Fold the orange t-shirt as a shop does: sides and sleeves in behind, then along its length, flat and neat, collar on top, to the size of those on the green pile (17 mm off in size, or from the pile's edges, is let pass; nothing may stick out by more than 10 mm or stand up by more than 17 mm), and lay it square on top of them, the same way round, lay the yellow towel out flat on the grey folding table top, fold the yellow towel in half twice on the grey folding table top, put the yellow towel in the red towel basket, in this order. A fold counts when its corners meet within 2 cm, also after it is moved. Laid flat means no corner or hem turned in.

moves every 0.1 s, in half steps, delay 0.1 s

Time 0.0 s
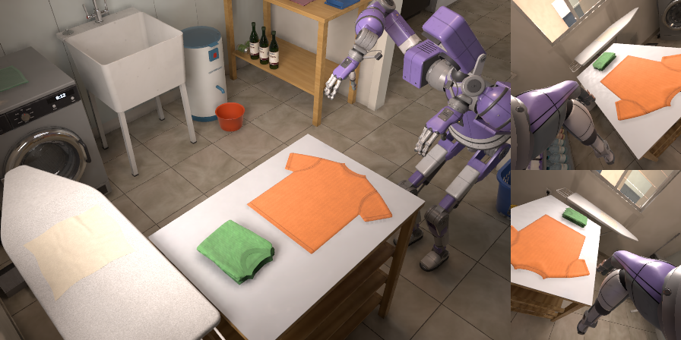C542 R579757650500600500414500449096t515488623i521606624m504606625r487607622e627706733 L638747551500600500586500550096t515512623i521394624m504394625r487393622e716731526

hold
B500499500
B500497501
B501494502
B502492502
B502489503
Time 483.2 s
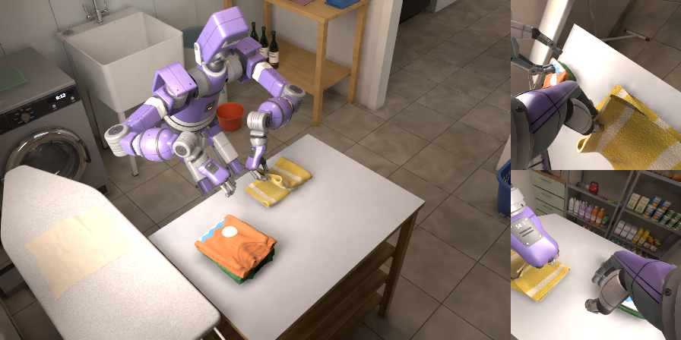C542 R463786547516597520578500437036t515521624i521572626m504573625r488573622e368756580 L498800572550587495568465564001t514466626i520450626m504450626r487453622e527764651

L487522487506500492500e477484481
L488524490508500491500e476490483
L489522491508500491500e476488483
L491522492506500492500e477488484
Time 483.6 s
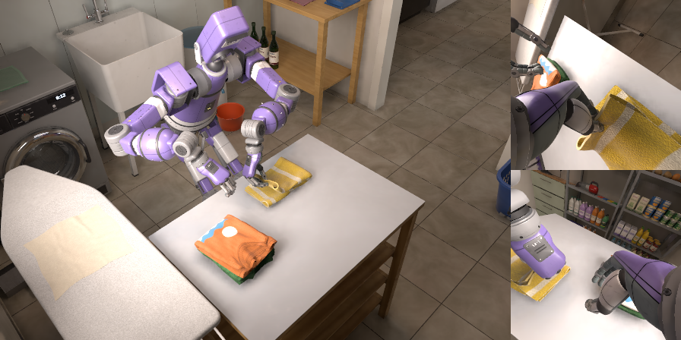C542 R463787547516597520578500437036t515521624i521572626m504573625r488573622e368756580 L495805570555583500566457562001t514466626i520450626m504450626r487453622e522761646

L492520494506500492500e477490487
L492520494508500494500e474490484
L494522495508500494500
L494520495506500492500
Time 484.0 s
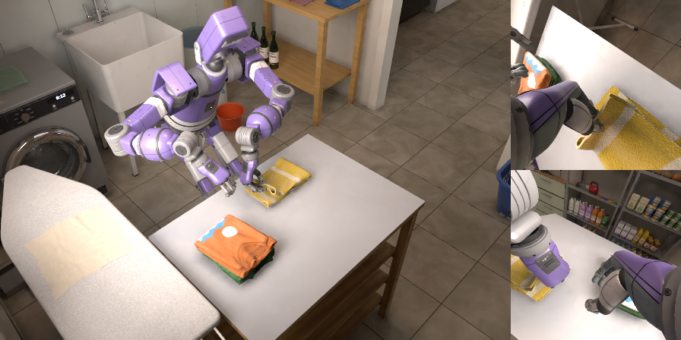C542 R463787547516597520578500437036t515521624i521572626m504573625r488573622e368756580 L494809569560580505563449559001t514466626i520450626m504450626r487453622e516758643

L495512496
L498504499
hold
hold
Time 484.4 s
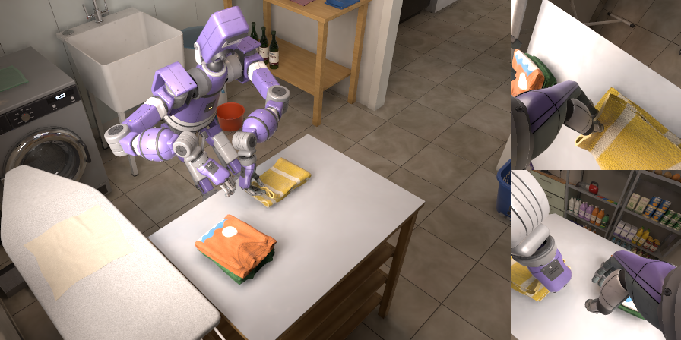C542 R463786547516597520578500437036t515521624i521572626m504573625r488573622e368756580 L493812568563578507561446557001t514466626i520450626m504450626r487453622e513759641

hold
L497502497498502499500
L494502495
L491502495497502497500
L491502495497502497500
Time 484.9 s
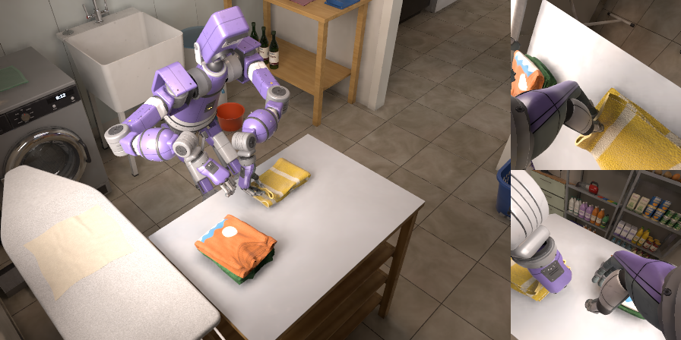C542 R463786547516597520578500437036t515521624i521572626m504573625r488573622e368756580 L492812567563577506561446557001t514466626i520450626m504450626r487453622e512759641

L491502495497502497500
L492502494497502497500
L495502496
hold
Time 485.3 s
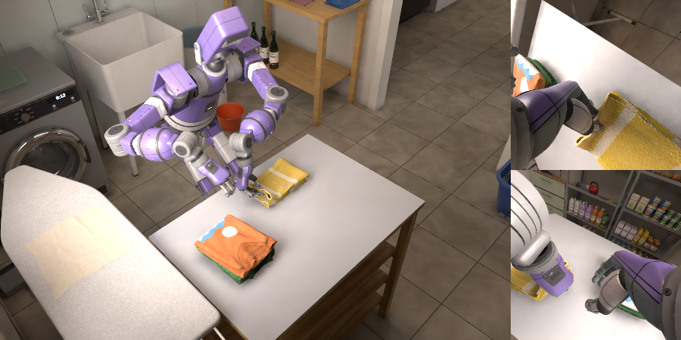C542 R463786547516597520578500437036t515521624i521572626m504573625r488573622e368756580 L491813566565576503561446558001t514466626i520450626m504450626r487453622e511759640

hold
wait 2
L502498501t502480493i500510496m501504497r500498500
L503496503t501492497i501498500m500494499r499489501
L503496503t501506498i501486501m500482501r500480500
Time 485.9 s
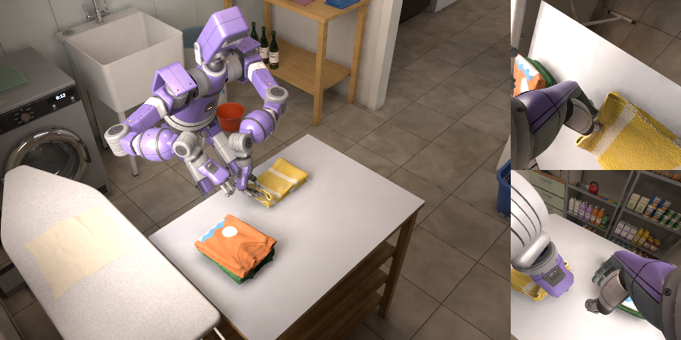C542 R463786547516597520578500437036t515521624i521572626m504573625r488573622e368756580 L491813566565576503561446558001t514466626i520450625m504449626r487452622e511759641

L502496504t501510499i500480501m500487500r500480500
L502496504t501512499i500481498m500487499
L505496504499500502500t500507500i500490499m500494499
L505498504t500502500i500497499
